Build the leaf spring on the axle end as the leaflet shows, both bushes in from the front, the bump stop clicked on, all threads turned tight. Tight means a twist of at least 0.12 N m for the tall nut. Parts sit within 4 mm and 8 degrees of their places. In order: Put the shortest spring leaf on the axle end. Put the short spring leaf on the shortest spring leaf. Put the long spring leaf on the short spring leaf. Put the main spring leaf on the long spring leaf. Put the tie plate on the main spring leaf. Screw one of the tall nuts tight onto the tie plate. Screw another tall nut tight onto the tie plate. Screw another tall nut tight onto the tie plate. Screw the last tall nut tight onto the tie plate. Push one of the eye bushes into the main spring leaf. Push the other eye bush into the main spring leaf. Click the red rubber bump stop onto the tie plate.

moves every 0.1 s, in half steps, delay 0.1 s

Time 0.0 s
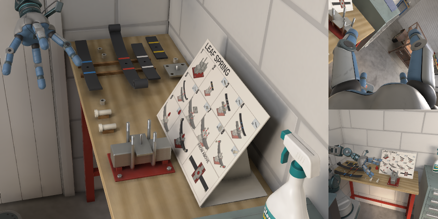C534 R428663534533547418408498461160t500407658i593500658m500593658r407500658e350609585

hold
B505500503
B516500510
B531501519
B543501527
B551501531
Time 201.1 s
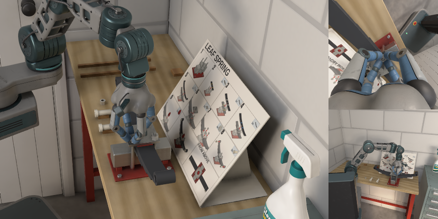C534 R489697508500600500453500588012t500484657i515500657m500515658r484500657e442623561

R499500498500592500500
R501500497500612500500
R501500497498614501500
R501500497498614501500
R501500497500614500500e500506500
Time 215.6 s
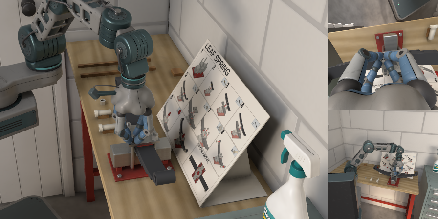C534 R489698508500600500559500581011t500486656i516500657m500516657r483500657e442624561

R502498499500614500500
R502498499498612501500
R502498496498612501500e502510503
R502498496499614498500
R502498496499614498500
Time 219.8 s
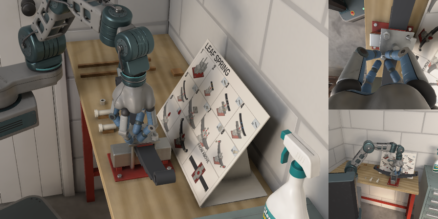C534 R489696508500600500596500472022t500479657i520500657m500520657r480500658e442623561

R500500500500388500500
R499500498500388500500
R500500500500386500500
R501500502500386500500
R500500500500386500500
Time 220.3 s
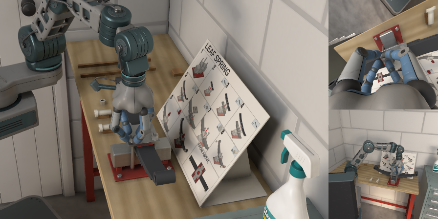C534 R489696508500600500572500569022t500479657i520500657m500520657r480500658e442623561

R499500498500388500500
R500500500500388500500e499504503
R501500502500386500500
R499504503500386500500
R499508498500412500500
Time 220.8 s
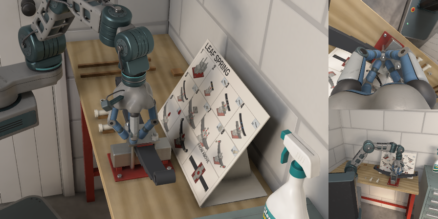C534 R489696508500600500488500599022t500479657i520500657m500520657r480500658e442623561

R499508498500456500500
R500506500t500505500i496500500m500495500r505500500
hold
Rt500505500r506500499
Rt500505500i496500500m500501500r500500499
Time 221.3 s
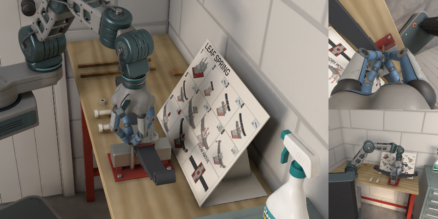C534 R489697508500600500450500587016t500483657i518500657m500518658r481500658e442623561

Rt500503498i495500498m500494497r507500497
Rt500508495i487500493m500485492r516500492
Rt500509494i485500491m500482490r520500490
Ri486500492m500483491r518500491
R500500500499524498500m500484492
R500500500499568498500
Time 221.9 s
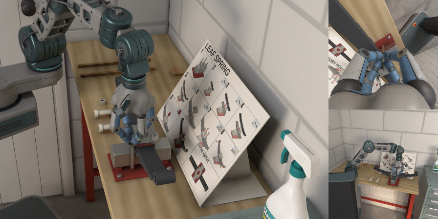C534 R489698508500600500452500588012t500485656i515500657m500516657r483500658e442623561

R500498500500600500500t500509495i485500492m500483491r518500490
R500500500501612502500t500511495i483500491m500481490r521500489
R500500500500614500500t500512494i481500489m500479488r523500487e499506503
R500498500500614500500t500512493i480500488m500478487
R500498500500614500500
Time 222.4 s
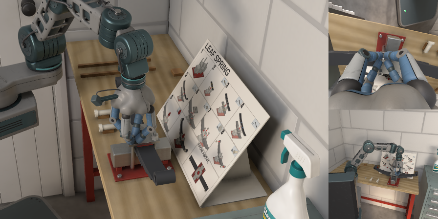C534 R489698508500600500541500591012t500486656i515500657m500516657r483500658e442623561

R502500499500614500500
R502498499500612500500
R502498499500612500500
R501498497500614500500e502506499
R501498497500614500500
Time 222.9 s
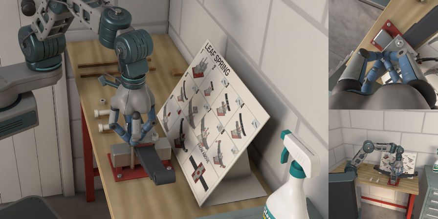C534 R489698508500600500598500522012t500485656i515500657m500516657r484500657e442623562

R501498497500614500500
R501498497500614500500
R501498497500614500500
R500498496500614500500
R500498496500614500500e502508496
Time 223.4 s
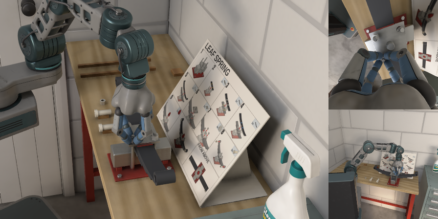C534 R489698508500600500569500427012t500485656i515500657m500516657r483500657e442624562

R500498496500614500500
R498498497500614500500
R498498497500614500500
R498498497500614500500
R498498497500614500500
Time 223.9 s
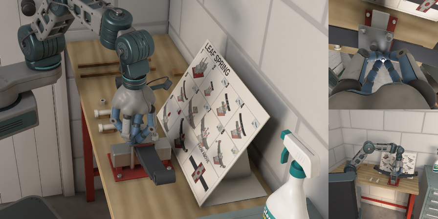C534 R490698508500600501462500407012t500485656i515500657m500516657r483500657e442625561

R498498497498614501500e501506502
R498498497498614501500
R499498498499614498500
R499498498499614498500
R497498499500588500500
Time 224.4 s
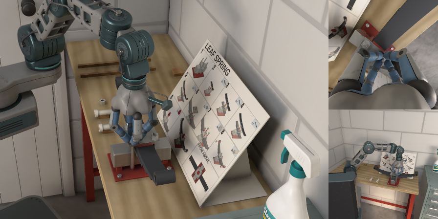C534 R490698508500600500401500485011t500485656i515500656m500516657r483500658e442625561

R499498498500544500500
hold
Rt500512494i480501488r523501487
hold
Rt500509495i484501491m500484491r518501490
R499496498t500503498i495500497m500494497r506500497
R499492498500492500500t500499500i501500500m500501500r499500500
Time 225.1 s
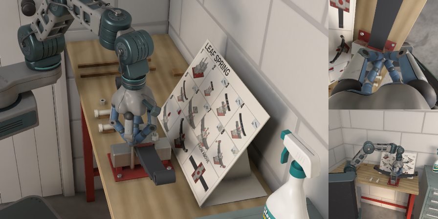C534 R490698508500600500401500515012t500485656i515500656m500516657r483500658e442625561

R500490500500458500500t500497500i503500500m500503500r497500500
R500488500500418500500t500498500
R500494500500398500500
R500500500500394500500t500499500e499504503
R498502501500394500500t500498501i502500501
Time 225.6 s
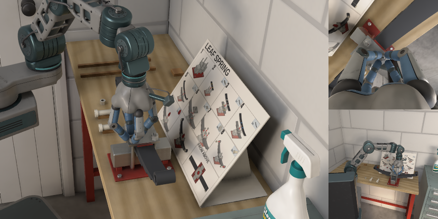C534 R490696508500600500409500458018t500482656i518500657m500519657r480500658e442624561

R499500503500394500500m500501501
R500500500500396500500
R502500499500396500500
R500500500500394500500t500499500i501500500
R500500500500394500500e502506499
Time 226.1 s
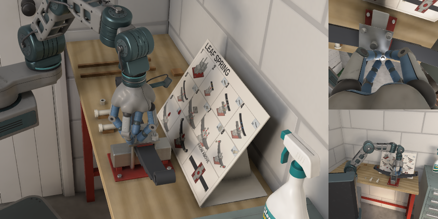C534 R490696508500600500483500401021t500480657i520500657m500520658r480500658e442624562

R500500500500394500500
R500500500500394500500
R500500500500396500500
R500500500501396502500
R498500501500396500500
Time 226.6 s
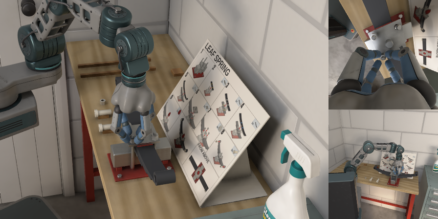C534 R490696508500600500571500430022t500479657i520500657m500520658r480500658e442624562

R498500501500394500500
R500498500500394500500
R502498499500394500500
R500500500500396500500e502504499
R498500501500396500500
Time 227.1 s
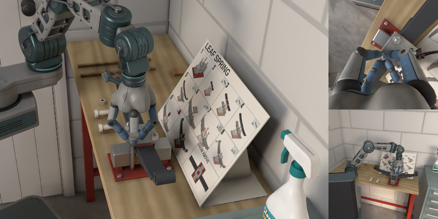C534 R490696508500600500600500509022t500479657i520500657m500520658r480500658e442623561

R498500501500394500500
R500500500500394500500
R502500499500394500500
R500500500500394500500
R500500500500396500500
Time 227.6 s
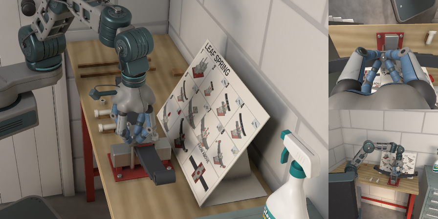C534 R489696508500600500540500591022t500479657i520500657m500520658r480500658e442623561

R500500500499396498500
R500504500499394498500e500504500
R500506500500402500500
R500508500500438500500
R500508500500476500500t500505500i495500500m500494500r506500500
